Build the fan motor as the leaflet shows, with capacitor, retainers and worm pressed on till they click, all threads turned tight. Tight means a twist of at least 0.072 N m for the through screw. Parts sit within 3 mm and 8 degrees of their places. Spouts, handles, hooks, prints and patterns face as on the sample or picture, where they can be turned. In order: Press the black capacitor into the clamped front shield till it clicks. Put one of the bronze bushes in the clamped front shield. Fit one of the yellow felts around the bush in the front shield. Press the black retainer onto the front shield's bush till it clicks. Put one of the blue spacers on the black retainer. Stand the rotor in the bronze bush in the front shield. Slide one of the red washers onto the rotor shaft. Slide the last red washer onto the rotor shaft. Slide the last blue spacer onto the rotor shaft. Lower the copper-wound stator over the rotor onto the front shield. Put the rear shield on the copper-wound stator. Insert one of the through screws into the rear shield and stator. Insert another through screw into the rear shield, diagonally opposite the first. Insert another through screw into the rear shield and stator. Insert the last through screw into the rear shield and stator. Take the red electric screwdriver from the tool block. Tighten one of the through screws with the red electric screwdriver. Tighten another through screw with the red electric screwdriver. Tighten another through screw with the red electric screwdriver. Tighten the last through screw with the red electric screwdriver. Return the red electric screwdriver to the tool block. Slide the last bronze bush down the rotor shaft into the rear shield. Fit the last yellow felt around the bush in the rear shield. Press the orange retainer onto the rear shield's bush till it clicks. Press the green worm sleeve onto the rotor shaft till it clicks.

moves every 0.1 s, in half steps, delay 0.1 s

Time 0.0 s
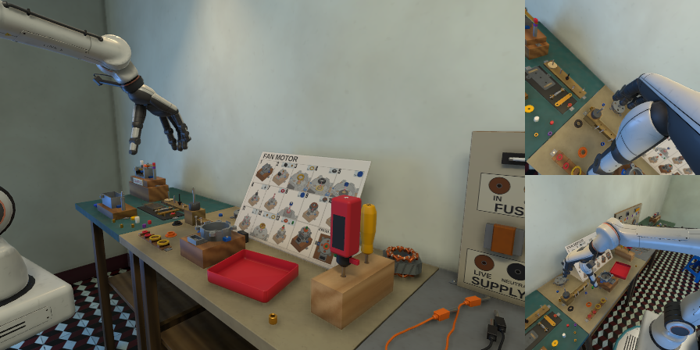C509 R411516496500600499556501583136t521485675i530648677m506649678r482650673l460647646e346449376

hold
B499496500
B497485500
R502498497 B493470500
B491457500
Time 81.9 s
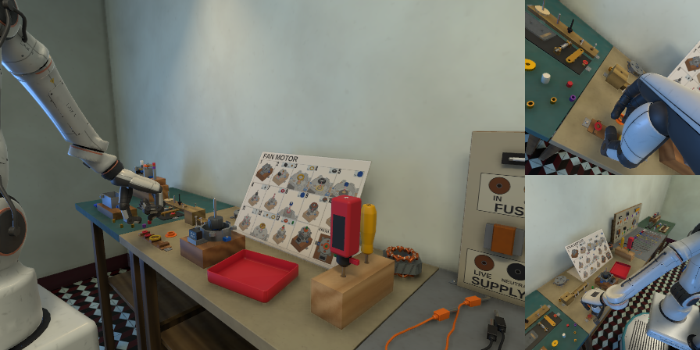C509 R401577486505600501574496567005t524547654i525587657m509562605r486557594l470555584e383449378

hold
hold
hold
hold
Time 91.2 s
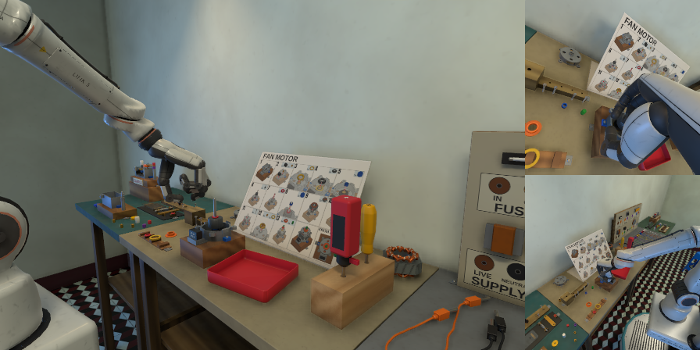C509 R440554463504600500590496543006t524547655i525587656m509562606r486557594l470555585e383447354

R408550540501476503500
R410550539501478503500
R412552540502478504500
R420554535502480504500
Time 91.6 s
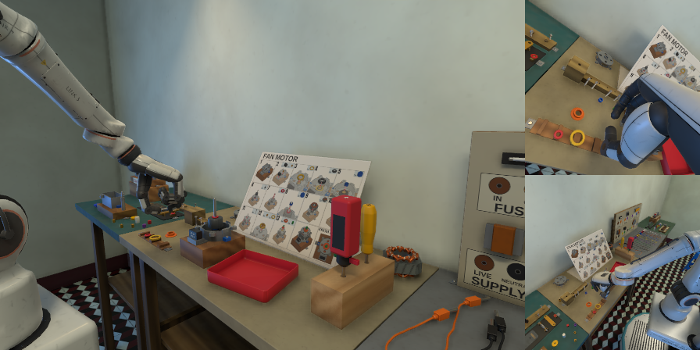C509 R420565472504600500582496557006t524547655i525587656m509562606r486557594l470555585e385447361

R438552525501484503500
R460552515501486503500
R481548507502490504500
R496528500
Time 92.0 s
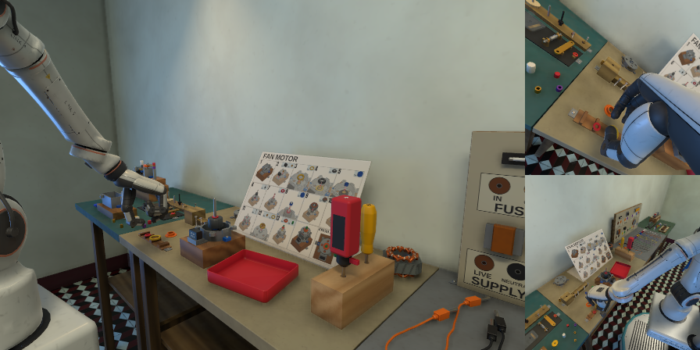C509 R407576478504600500574497567006t524547655i525587656m509562606r486557594l470555585e384448372

hold
hold
hold
hold
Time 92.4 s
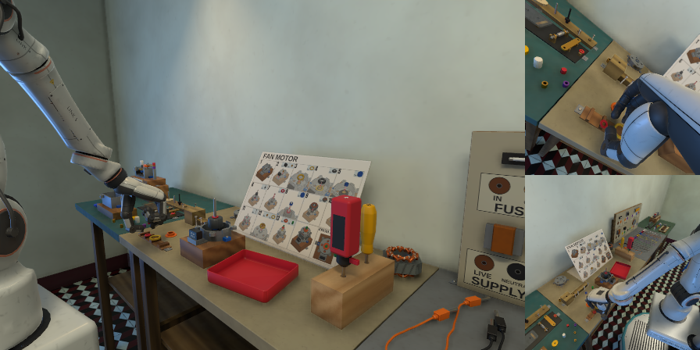C509 R406580479503600502573497569006t524547655i525587656m509562606r486557594l470555585e385448374

hold
R503500499
hold
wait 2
R498508503
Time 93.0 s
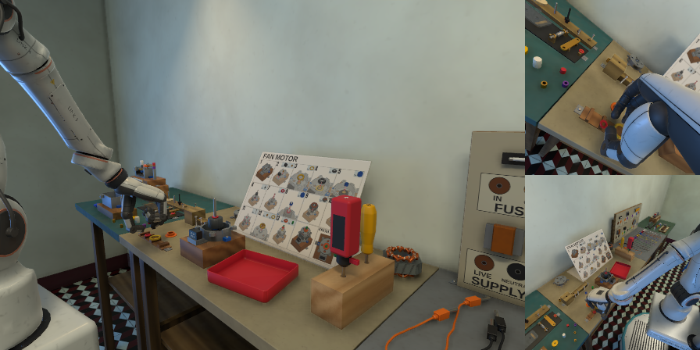C509 R406580479503600502573497569006t524547655i525587656m509562606r486557594l470555585e385448374

R496518510
R498522508
R498520503
R500510500
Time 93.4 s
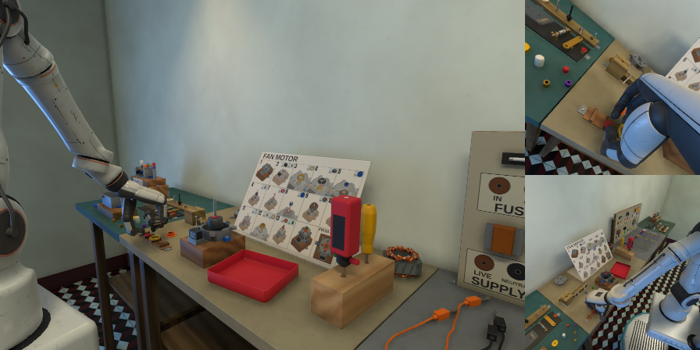C509 R406583480503600501573497569006t524547655i525587656m509562606r486557594l470555585e384449378

R501502498
hold
hold
Rt500505500i500496500
hold
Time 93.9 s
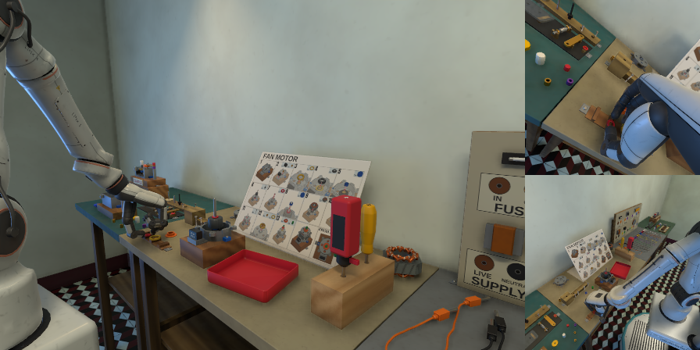C509 R405585480503600502573497569006t524547655i525587656m509562606r486557594l470555585e384449379

Rt500505500i500495500
Rt500503500i501495500
Rt500499499i500499499m500500499
Rt500501498i500498498m500500496r499501496l500501497
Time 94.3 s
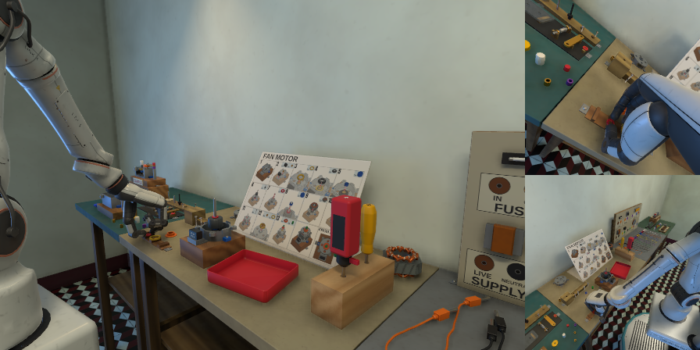C509 R405585480503600502573497569000t524551655i525583657m509561605r486557594l470555585e384449379

Ri500498498m500499495r500500496l501500496
Rt500504499i500497499m500500495r500500496l501501496
Rm500500495r500500496l501501496
Rm500500496r500500496
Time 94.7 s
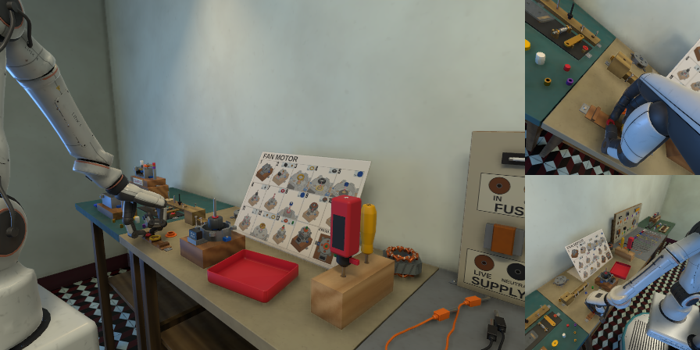C509 R405585480503600502573497569001t524550654i526583656m509561601r486557590l470556581e384449379

Rm500500496r500501496l500501497
R501492498m500501497l500501497
R504478498500502500500
R516460493500506500500r499502498
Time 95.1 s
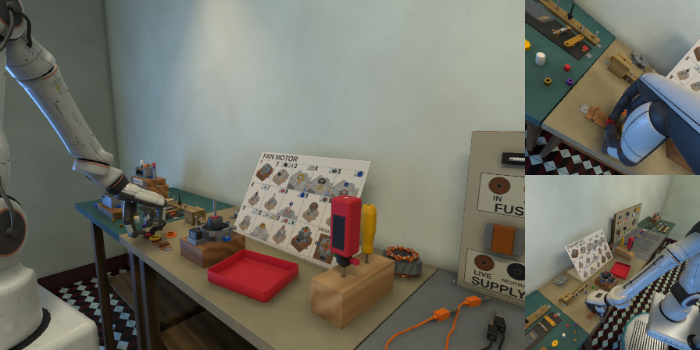C509 R405584480503600502573497569001t524551655i525583657m509562595r486558585l470558577e384449379

R534448483500512500500
R553444474500516500500
R569444467500518500500
R579444464500518500500
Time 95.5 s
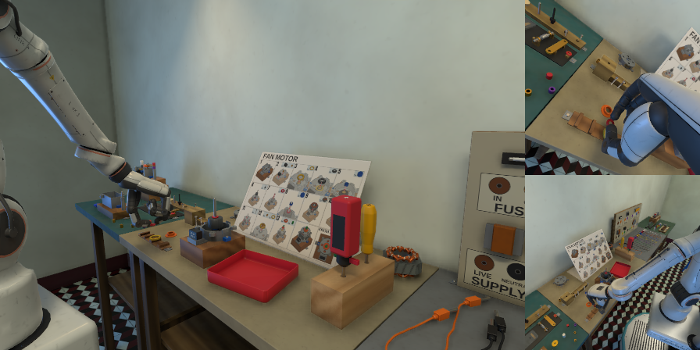C509 R412574477503600502578497563001t524551655i525583657m509562595r486559584l469558576e385448370

R582444461498520499500
R581446463499520497500
R582446461499520497500
R581446460498520499500
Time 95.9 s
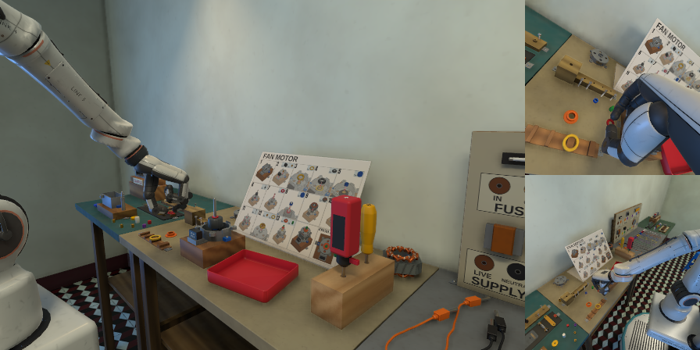C509 R429562469502600502586497551001t524551655i525583657m509562595r486559584l469558576e385447359

R581446463498520499500
R581446463499520497500
R582446461498520496500
R579452464497518498500
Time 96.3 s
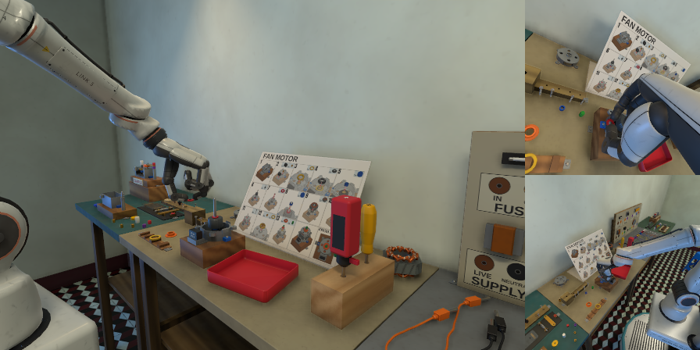C509 R447551461502600501593498537001t524551655i525583657m509562595r486559584l469558576e383447354

R574464468498518499500
R556488473499514497500
R534514483499508497500
R516524493499504497500
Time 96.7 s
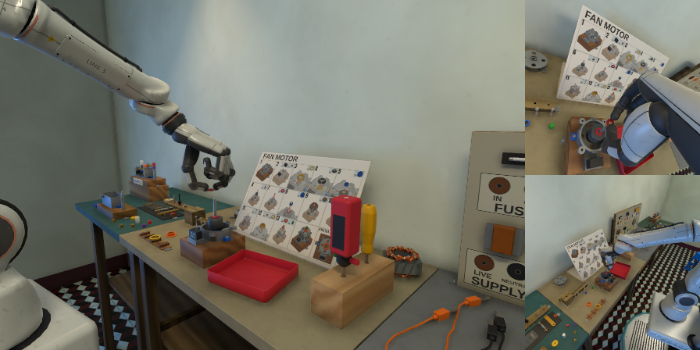C509 R462543453502600501597498526001t524551655i525583657m509562595r486559584l469558576e382447354

R506516499
hold
R498500499
hold
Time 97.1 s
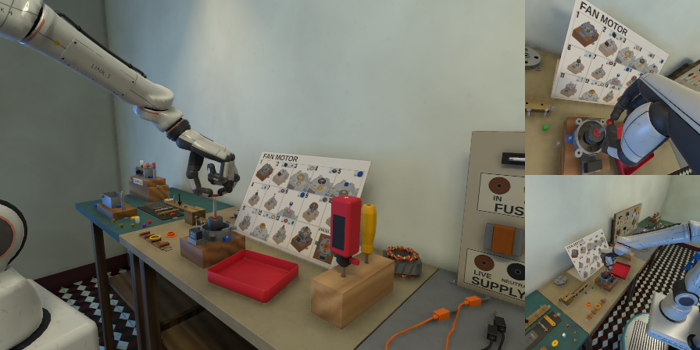C509 R464547453503600500597497524001t524551655i525583657m509562595r486559584l469558576e383447356

hold
R499502497
R499506497
R499506497
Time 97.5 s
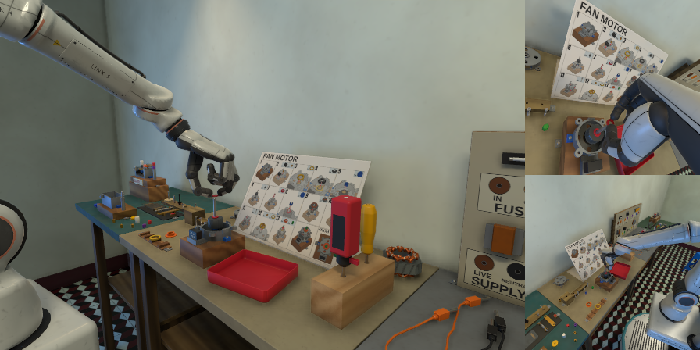C509 R464547453503600500597497524001t524551655i525583657m509562595r486559584l469558576e383447356

R499510497
R501526498
R500542500
R498550499
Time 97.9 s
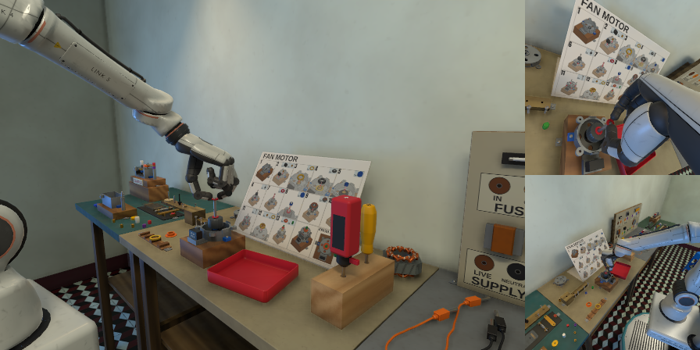C509 R463551452503600500597497524001t524551655i525583657m509562595r486559584l469558576e383447357

R500546500
R501534498
R501516498
R499504497
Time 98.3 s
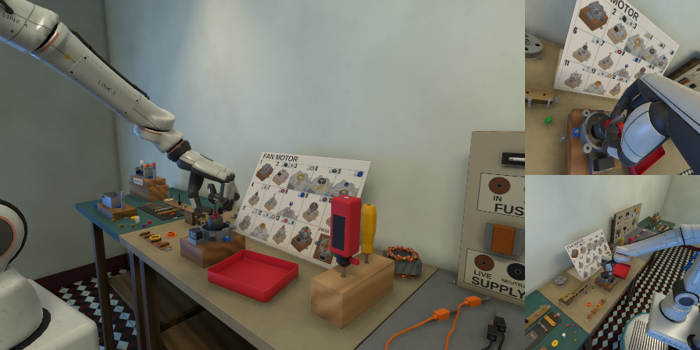C509 R464560452503600500597497524001t524551655i525583657m509562595r486559584l469558576e386447361

hold
hold
hold
Rt501502499i500498499
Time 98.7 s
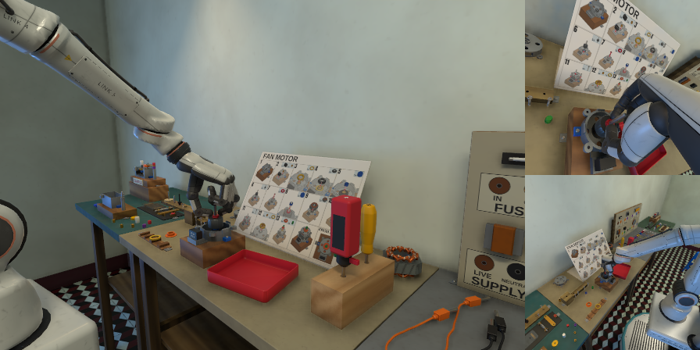C509 R463561452503600500597497524001t524551655i525583657m509562595r486559584l469558576e386447361

Rt500501500i500499500
Rt500499500i500501500
Rt500498500i500502500
hold
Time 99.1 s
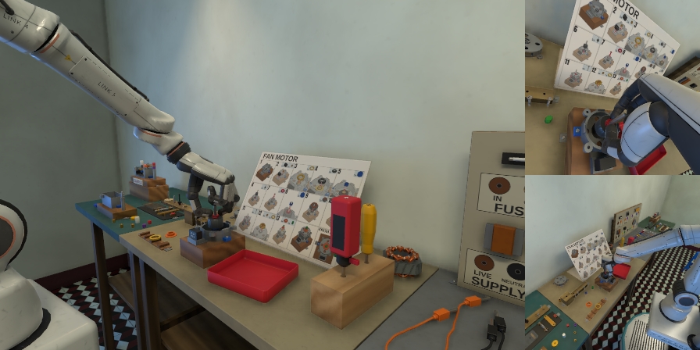C509 R463561452503600500597497524001t524550655i525583657m509562595r486559584l469558576e386447361

Rt500498500m500500503r500499503l500499502
Rm500499507r500498507
Rm500500508l500499502
Rm499500507r500499506l500500502
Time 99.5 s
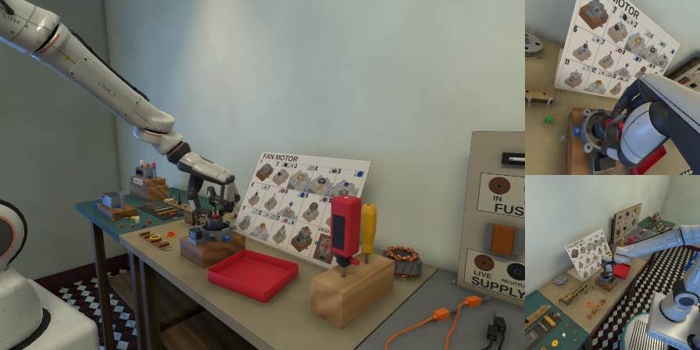C509 R463561452503600500597497524004t524548655i525585657m509562599r486557588l469557578e386447361

Rm499500503l500500502
Rm500500502r500500503l500500502
Rm500500502l501500502
Rl501500502
Rl500500502
R498500499l500500502
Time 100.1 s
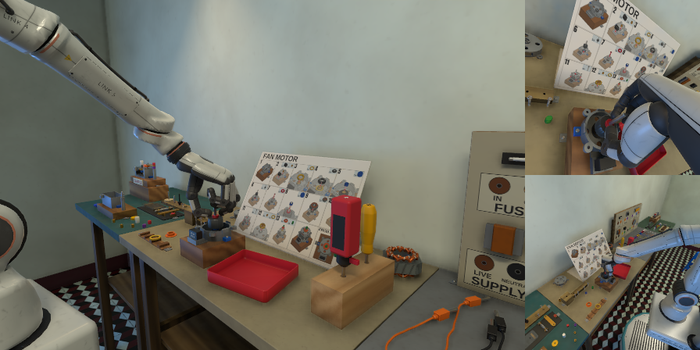C509 R463561452503600500597497524004t524548655i525586657m509561605r486557594l469557582e386447361

hold
Rl501499501
Rl501499501
hold
R500488500t500499500i499501500l501499501
R500470500
R501456498i500501500
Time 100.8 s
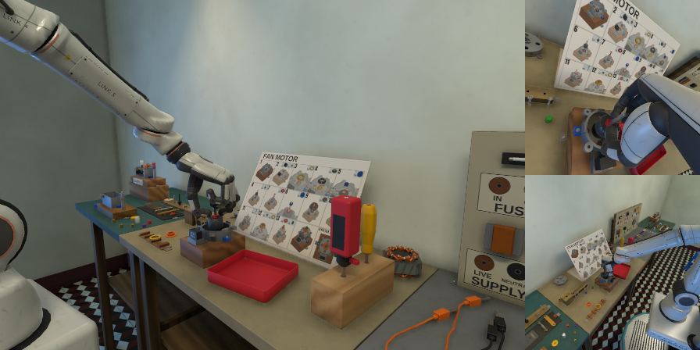C509 R463561452503600500597497524004t524548655i525586657m509561605r486557594l470556584e386447361

R501454498
R499454502500502500500
R496450507500506500500
R486466522500514500500
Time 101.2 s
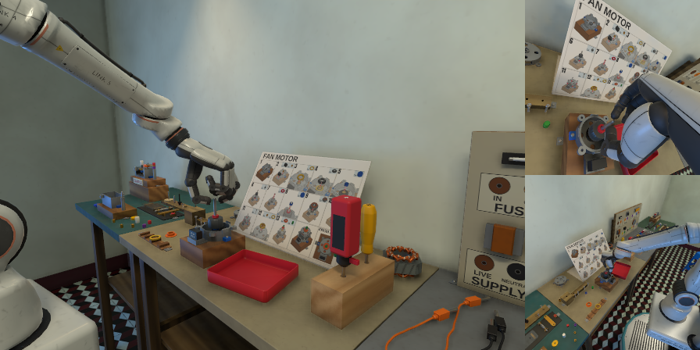C509 R463551452503600500597497523006t524547655i525587657m509562606r486557594l470555584e384447357

R473500544499526502500
R463532560497532501500
R460544565498536499500
R461546563500536500500
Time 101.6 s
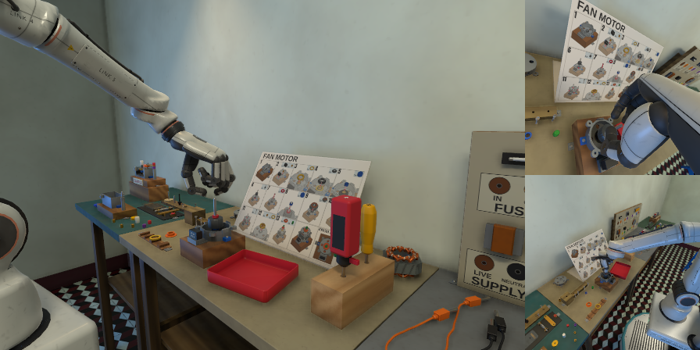C509 R458549461504600500600497506006t524547655i525587657m509562606r486557594l470555584e387447366

R462546561500536500500
R463546560499536502500
R462546561501536503500
R464548558502536501500
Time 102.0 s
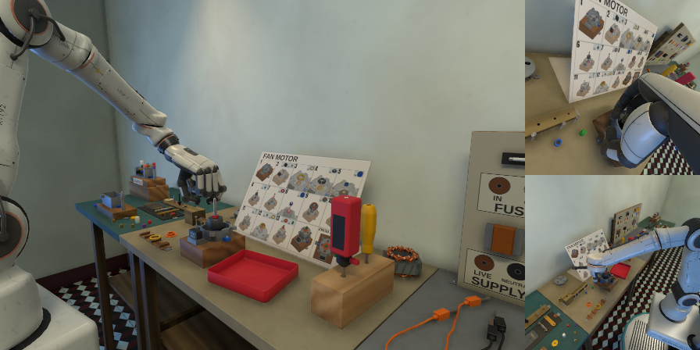C509 R450559475504600498597495477006t524547655i525587657m509562606r486557594l470555584e392452388

R467552555500534500500
R474556543502532501500
R481558531502530501500
R491552515501524503500
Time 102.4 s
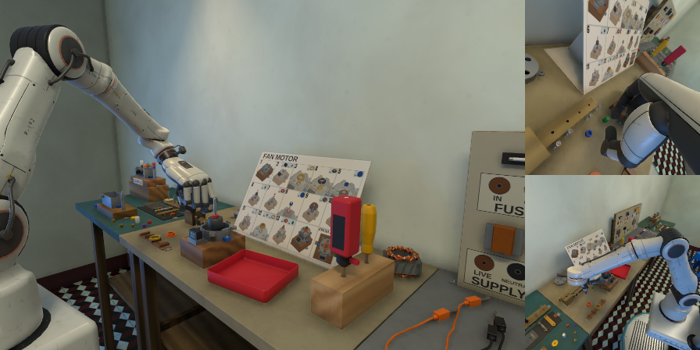C509 R443571487504600497588495452006t524547655i525587657m509562606r486557594l470555584e393463409

R495546504501516503500
R501532498502508501500
R501512498
hold
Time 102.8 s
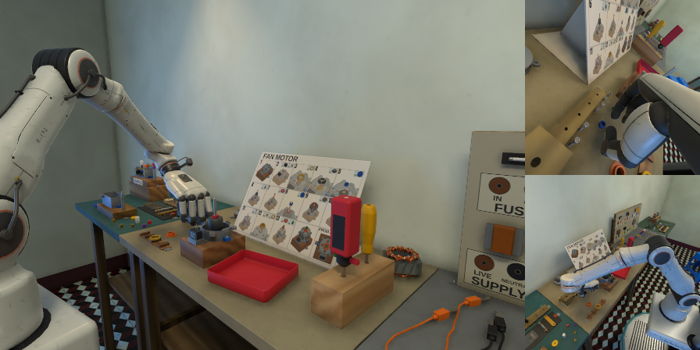C509 R441581490503600496580495440006t524547655i525587657m509562606r486557594l470555584e394470417

hold
hold
hold
R506508501
R511518505
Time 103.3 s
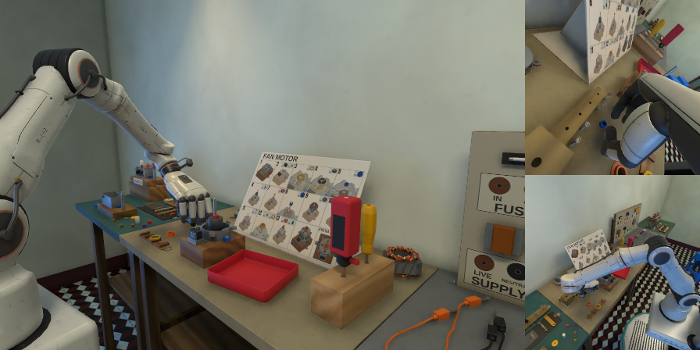C509 R441581490503600497580496441006t524547655i525587657m509562606r486557594l470555584e394470417

R510522504
R504518500
R502510497
hold
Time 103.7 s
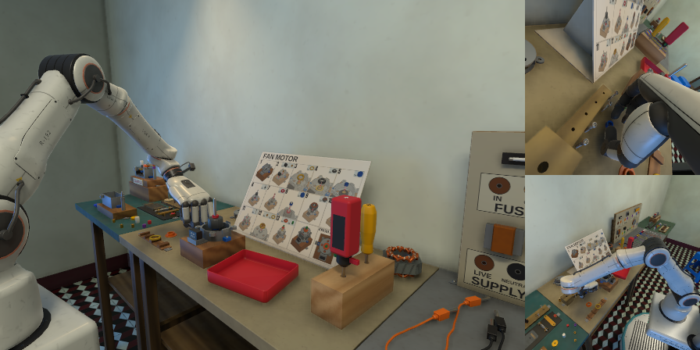C509 R443586491503600497580496441006t524547655i525587657m509562606r486557594l470555584e395472420

hold
hold
Rt500503500i500497500
Rt500505500i500495500
Rt500505500i500495500
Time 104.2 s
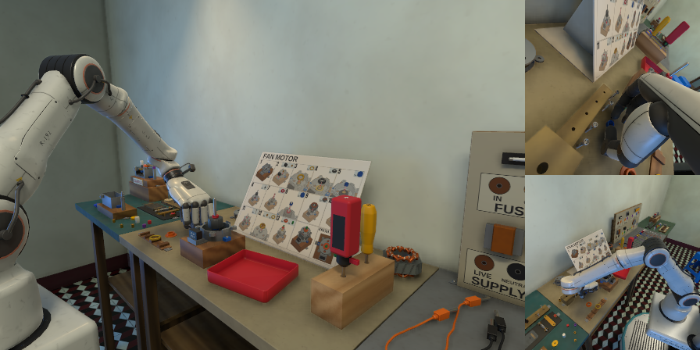C509 R443586491503600497580496441004t524548655i525586657m509562606r486557594l470555584e396472420

Rt500504500i500494500
Rt500503500i501494500
Rt500499499i500498498
Rt501501498i501497497m500500496r500501497l500501498
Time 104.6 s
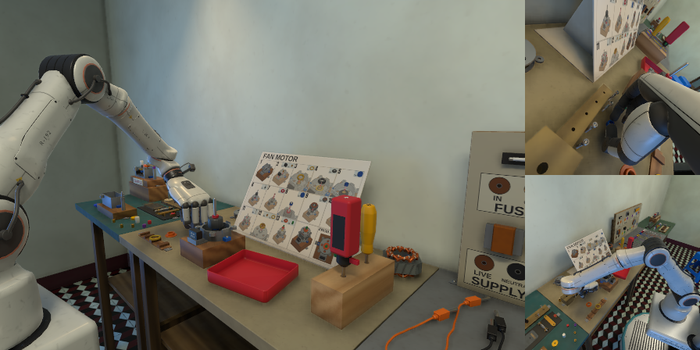C509 R443586491503600497580496441000t524551656i526581658m509561605r486557594l470555584e396472420

Rm500499495r500500496l500500496
Rt501504498i501497499r500500496l501500496
Ri500497500m500500495r500500496l501501496
Rt500504499m500500496r500500496l501501497
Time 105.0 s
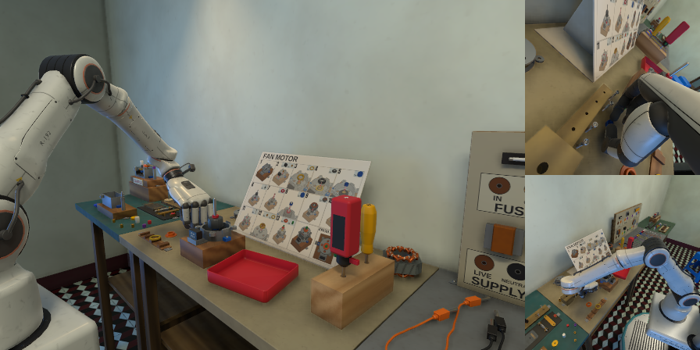C509 R443586491503600497580496441000t525551654i526580656m509561601r486557590l470556580e396472420

Rm500500496r500501496l500501497
Rm500501497r500501497l500501498
R499496497
R499484497500496500500m500502498r499502498l500501499
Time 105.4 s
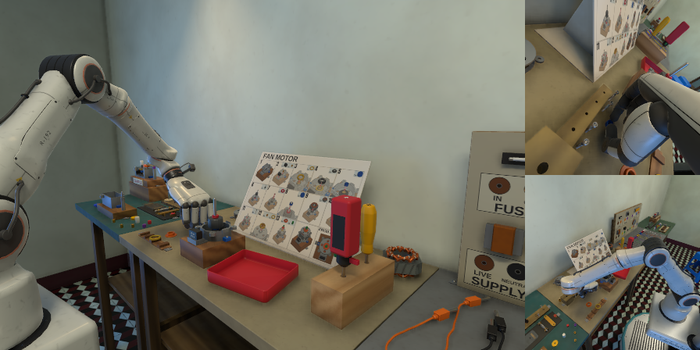C509 R443586491503600497580496441000t524551655i526580657m509562596r486558585l470557577e396472420

R502468497500492500500
R507448488500482500500
R512434477500474500500
R520426460500468500500
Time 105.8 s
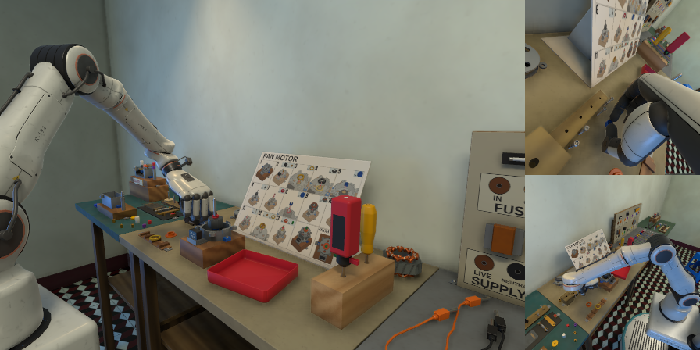C509 R444578489503600497586496449000t524551655i526580657m509563594r486559584l469558576e395468415

R528430447500466500500
R533434438500464500500
R535434435500462500500
R536436433500464500500
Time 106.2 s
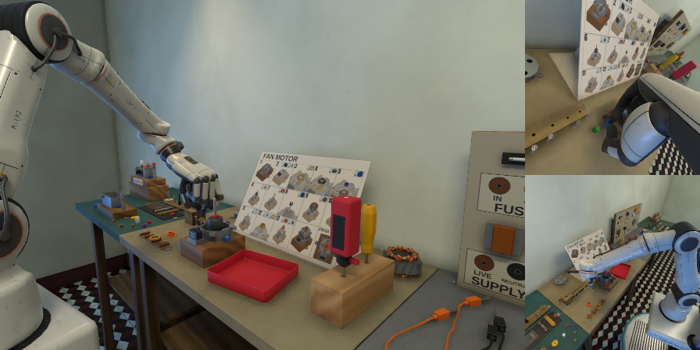C509 R450563478503600498597497474000t524551655i526580657m509563594r486559584l469558576e393455396

R536438433500464500500
R535440435500464500500
R536438433499464497500
R532448440499468497500
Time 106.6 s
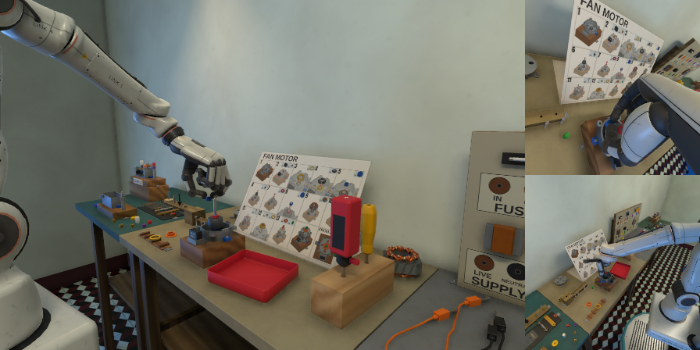C509 R458550463503600499600497503000t524551655i526580657m509563594r486559584l469558576e389448371

R527460448500474500500
R521484461500482500500
R513506475498488499500
R505512489
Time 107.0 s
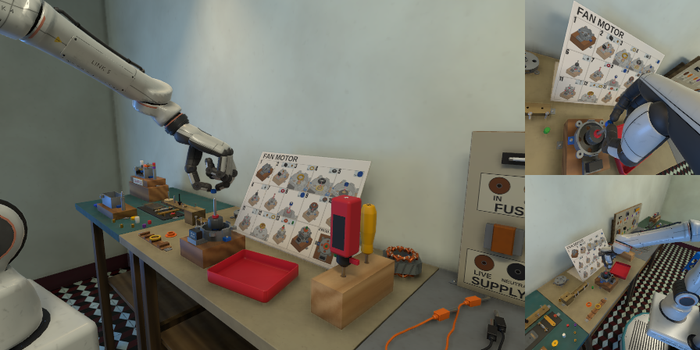C509 R463544453503600500598497522000t524551655i526580657m509563594r486559584l469558576e383447356

R502506497501498498500
hold
hold
hold
R501504498
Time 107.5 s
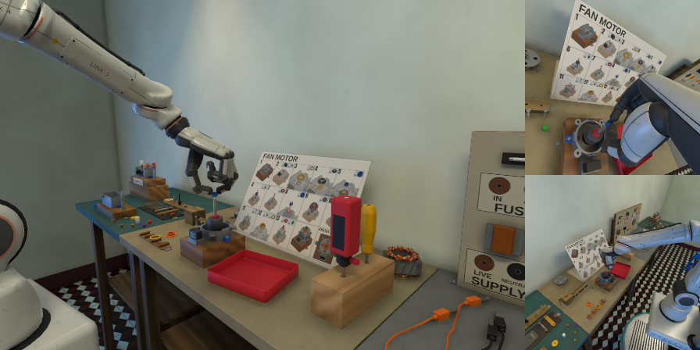C509 R464545453503600500597497523000t524551655i526580657m509563594r486559584l469558576e383447355

R502508497
R502508497
R501510498
R499524497
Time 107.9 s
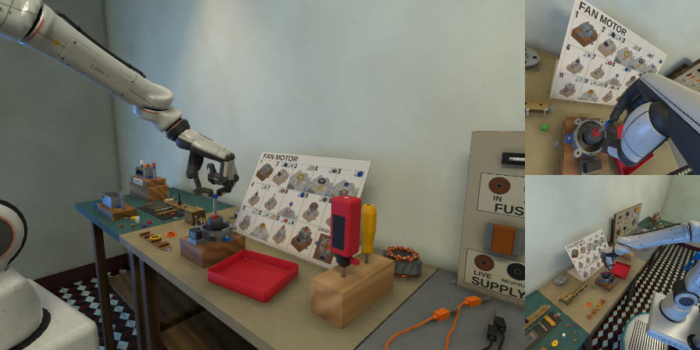C509 R464547452504600500597497523000t524551655i526580657m509563594r486559584l469558576e383447356

R499538497
R500544500
R501544498
R501530498
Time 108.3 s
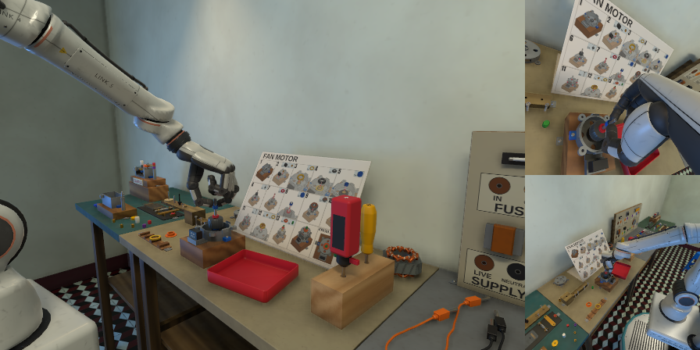C509 R464555452503600500597497523000t524551655i526580657m509563594r486559584l469558576e384447359

R499516497
hold
R500500500
hold
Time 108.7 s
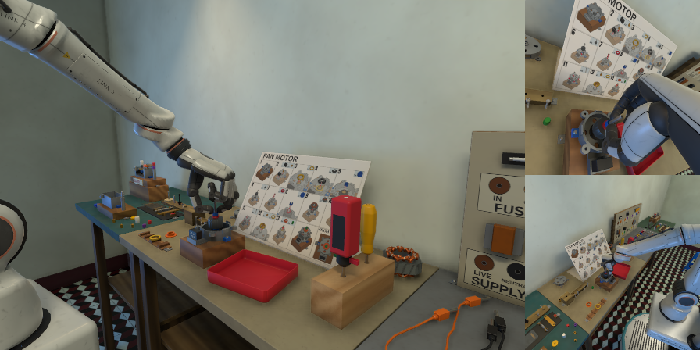C509 R464559452504600500597497523000t524551655i526580657m509563594r486559584l469558576e386447360

hold
hold
Rt501503499i500498499
Rt500501500i500499500
Rt500499500i500501500
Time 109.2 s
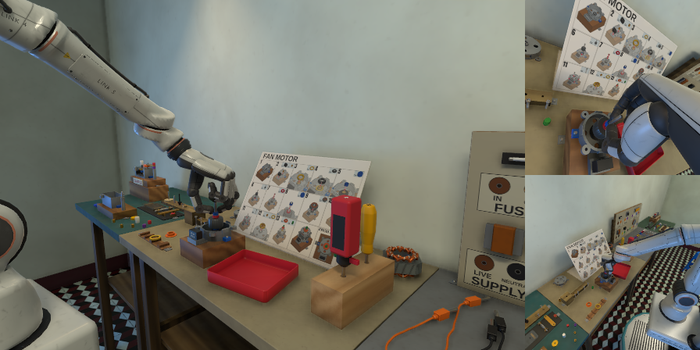C509 R464559452504600500597497523000t524551655i526580657m509563594r486559584l469558576e386447361

Rt500498500i500502500
Rt500497500i500503500
Ri499504500m500500503r500499502l500499502
Rt500499500m500498505r500499503l501497504
